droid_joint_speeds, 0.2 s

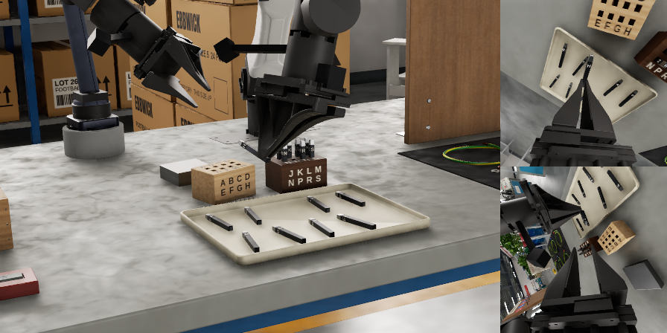R joints 63 -1 124 8 112 -88, 341 19 143, 65 45 -61, -32 -56 -76, 25. L joints 24 44 53 73 76 36, 452 54 84, 5 -28 -96, -18 94 -28, 5. Camera 1297 -476 330, -83 50 -26, 52 85 -3

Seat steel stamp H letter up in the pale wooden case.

[0.00, 0.00, 0.00, 0.00, 0.00, 0.00, 0.67, -0.12, -0.19, 0.22, 0.06, -0.80, 0.09, 1.00]
